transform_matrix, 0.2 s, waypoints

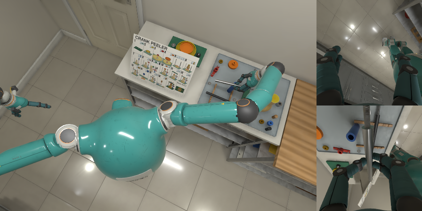R 128 -678 206, 17 27 -95, -86 51 -1, 9, tips 0 -13 145, 12 12 146, -12 13 146. L 232 431 277, 0 0 -100, 0 -100 0, 126, tips 0 75 145, 12 -74 147, -12 -74 147. Base. Camera -162 -129 1131, 29 -7 -95, -24 -97 0
right matrix: -0.481 -0.860 0.169 0.128 -0.816 0.510 0.274 -0.678 -0.322 -0.006 -0.947 0.206; gripper: 0.009; thumb: 0.000 -0.013 0.145; index: 0.012 0.012 0.146; middle: -0.012 0.013 0.146
left matrix: 1.000 0.000 -0.002 0.232 0.000 -1.000 -0.002 0.431 -0.002 0.002 -1.000 0.277; gripper: 0.126; thumb: 0.000 0.075 0.145; index: 0.012 -0.074 0.147; middle: -0.012 -0.074 0.147
base: 0.000 0.000 0.000

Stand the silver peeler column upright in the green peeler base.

right matrix: -0.480 -0.861 0.170 0.128 -0.816 0.509 0.274 -0.679 -0.323 -0.007 -0.946 0.206; gripper: 0.000; thumb: 0.000 0.012 0.131; index: 0.012 -0.006 0.137; middle: -0.012 -0.007 0.137
left matrix: 1.000 0.000 -0.002 0.232 0.000 -1.000 -0.001 0.430 -0.002 0.001 -1.000 0.278
base: -0.021 -0.031 0.072
